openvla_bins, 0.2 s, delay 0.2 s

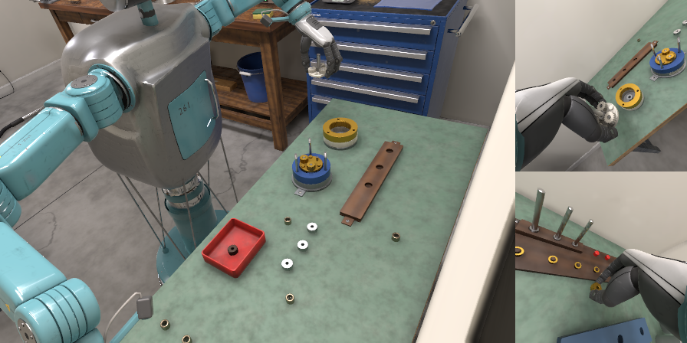R -147 366 459, 14 75 65, 39 56 -73, 6, tips 15 32 124, 16 61 126, 7 44 64. L 165 -274 950, 14 75 65, -78 -31 54, 48, tips 16 -14 125, 24 -77 125, 7 -77 125. Base. Camera 606, -14 -75 -65

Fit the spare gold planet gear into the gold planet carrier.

142 92 139 125 111 112 0 128 128 128 128 128 128 128 128 128 128 128 128 128 128 128 89 128 128 128 128 128 128 128 128 128 128 128 128
